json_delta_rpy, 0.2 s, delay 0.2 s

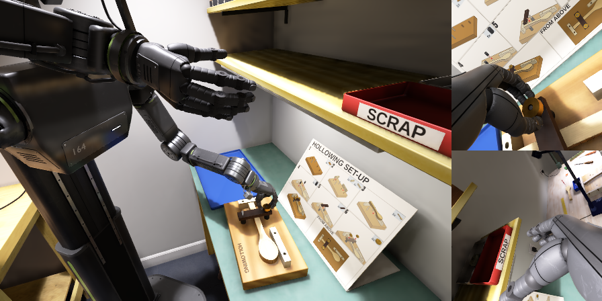R 515 -81 646, 74 65 -16, 59 -75 -30, 81, tips 13 -10 103, 18 89 104, 3 90 105, -11 90 102, -24 88 86. L 492 252 102, 0 0 -100, -81 -59 0, 26, tips 13 -20 104, 20 -59 106, 5 -59 106, -8 -34 55, -18 -32 50. Base. Camera 619 -371 703, -34 80 -49, 93 35 -8

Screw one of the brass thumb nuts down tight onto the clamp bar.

{"right": {"position": {"x": -0.3, "y": 0.2, "z": 0.1}}, "left": {"position": {"x": 0.4, "y": -0.8, "z": 0.1}, "rotation": {"roll": -0.1, "pitch": 0.1, "yaw": -24.0}, "grip": 0.11, "thumb": {"thumb_x": 0.2, "thumb_y": -4.9, "thumb_z": -1.3}, "index": {"index_x": -0.3, "index_y": 3.0, "index_z": -0.7}, "middle": {"middle_x": -0.1, "middle_y": 3.9, "middle_z": -0.6}, "ring": {"ring_x": 0.0, "ring_y": -0.7, "ring_z": -1.6}, "little": {"little_x": 0.4, "little_y": -0.5, "little_z": -1.0}}}
